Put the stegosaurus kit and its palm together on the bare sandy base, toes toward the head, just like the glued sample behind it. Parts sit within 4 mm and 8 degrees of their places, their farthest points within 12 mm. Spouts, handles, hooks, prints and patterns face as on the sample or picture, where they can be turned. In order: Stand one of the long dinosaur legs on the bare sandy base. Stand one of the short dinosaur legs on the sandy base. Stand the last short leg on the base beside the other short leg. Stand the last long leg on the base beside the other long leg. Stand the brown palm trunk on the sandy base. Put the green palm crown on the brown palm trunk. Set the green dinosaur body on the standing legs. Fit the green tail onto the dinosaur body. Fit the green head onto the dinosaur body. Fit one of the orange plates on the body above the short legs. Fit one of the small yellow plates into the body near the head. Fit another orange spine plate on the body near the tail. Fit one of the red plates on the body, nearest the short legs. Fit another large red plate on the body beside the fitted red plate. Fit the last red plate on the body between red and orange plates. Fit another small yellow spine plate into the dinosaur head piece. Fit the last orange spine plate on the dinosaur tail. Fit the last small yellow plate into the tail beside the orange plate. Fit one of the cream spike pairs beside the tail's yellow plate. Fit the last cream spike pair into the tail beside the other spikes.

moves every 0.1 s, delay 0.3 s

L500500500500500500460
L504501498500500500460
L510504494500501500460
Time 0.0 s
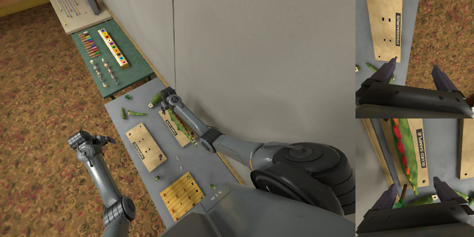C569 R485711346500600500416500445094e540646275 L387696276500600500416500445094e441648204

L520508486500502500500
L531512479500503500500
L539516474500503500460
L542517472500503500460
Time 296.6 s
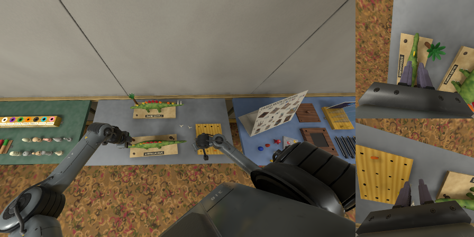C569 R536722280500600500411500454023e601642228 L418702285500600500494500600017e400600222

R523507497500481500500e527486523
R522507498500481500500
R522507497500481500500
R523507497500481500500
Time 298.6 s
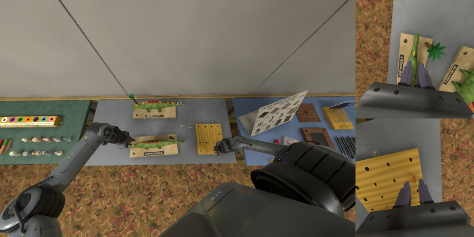C569 R574736274500600500499500400023e633618254 L418701284500600500494500600017e400599221

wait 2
R500503500
R500506500
R500510500
R500514500500499500500
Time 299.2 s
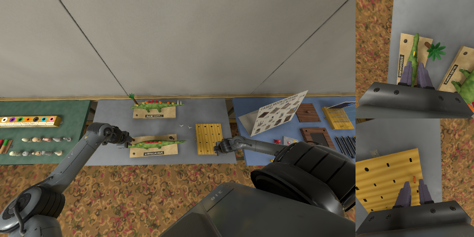C569 R574737274500600500499500400023e633618254 L418701285500600500494500600017e400599221

R500514500
R501512500
R501508500
R500505500500499500500
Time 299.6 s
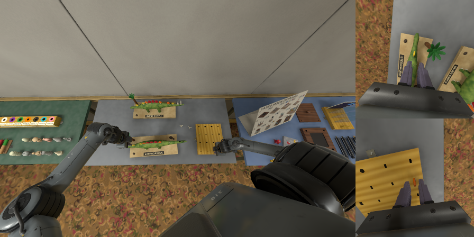C569 R574742274500600500500500400023e631621253 L418701284500600500494500600017e400599221

hold
hold
R500500500500500500477
hold
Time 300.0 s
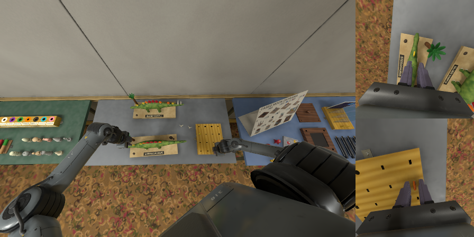C569 R574745274500600500501500400023e629623253 L418701284500600500494500600017e400599221

hold
hold
hold
hold
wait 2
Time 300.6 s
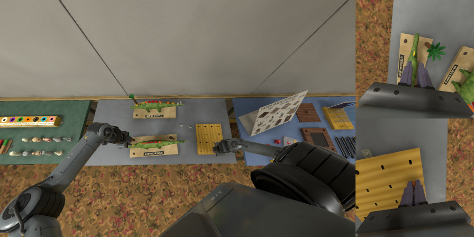C569 R574745274500600500501500400004e629623253 L418701285500600500494500600017e400599221

R500497500 L502501500
R500493500 L505503500
R500488500 L511507500
R499484500500502500500 L515510500499499501500
R496483500500505500500 L516511499e508504507
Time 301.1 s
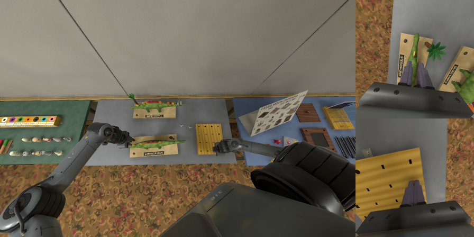C569 R574744275500600500501500400003e629622253 L419701284500600500494500600017e400599221

R492485502500508500500 L514511500500500500500
R487488501500512500500 L509511500
R483491502500516500500 L507513500
R481493502500518500500 L504515500
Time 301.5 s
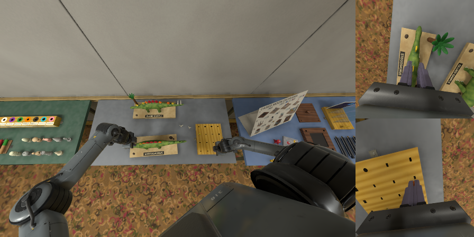C569 R573737275500600500495500400003e631620253 L425706284500600500493500600017e403601224

R480493503500519500500 L502517499
R480493503500519500500 L501517500
R481493503500518500500 L501516500
R481493503500518500500 L500512500
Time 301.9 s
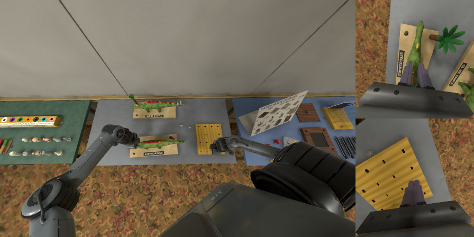C569 R565733276500600500471500404003e629623249 L428712284500600500493500600017e406604225

R481493502500519500500 L500506500
R480493502500519500500 L500502500
R480493503500519500500 L500501500
R481493503500519500500
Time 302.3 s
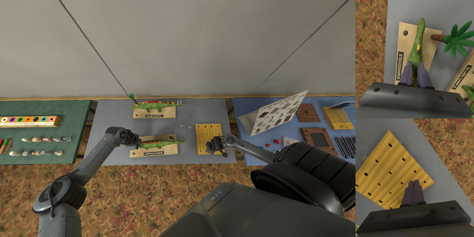C569 R557730277500600500445500417003e623629242 L428718284500600500493500600017e409608226

R481493503500519500500
R481492502500518500500
R480492502500518500500
R480492503501519499500
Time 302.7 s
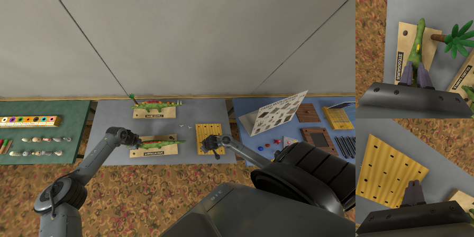C569 R548727278500600500423500436003e614635233 L428718284500600500493500600017e409608226

R481491504501519499500
R481490503500518500500
R481491502500519501500
R481491502500519500500
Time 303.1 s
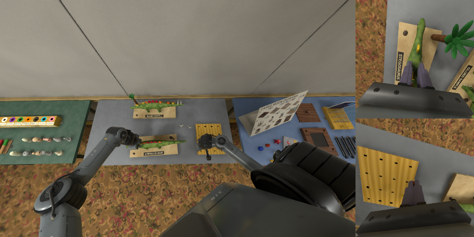C569 R540723280501600500408501461003e604640227 L428718284500600500493500600017e409608226

R481491503500518500500 L500500500
R480491503500518500500
R481491502500519500500
R481491503500519500500
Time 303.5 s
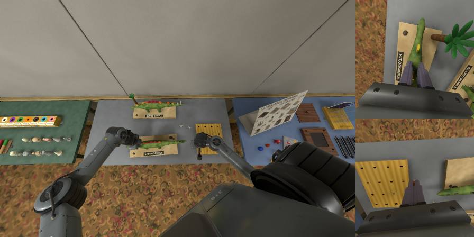C569 R531719281500600500401500489003e596642223 L428718284500600500493500600017e409608226

R481491503500519500500
R480491503500519500500
R481491502500518500500
R481491502501518500500
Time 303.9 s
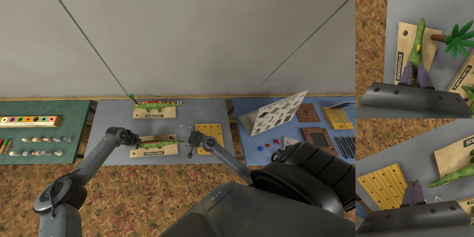C569 R523715282500600500402500518003e590645224 L428718284500600500493500600017e409608226

R481491503500519500500
R481491504500519500500
R480491502500518500500
R481491502500518500500
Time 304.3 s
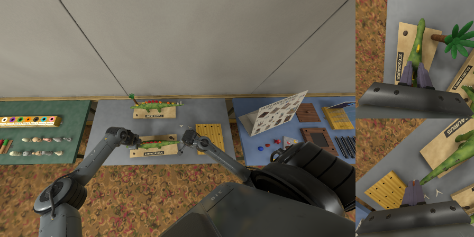C569 R514711283500600500411500545003e586647229 L428718284500600500493500600017e409608226

R481491503500519501500
R480491503500519501500
R481491503500518500500
R481491503500519500500
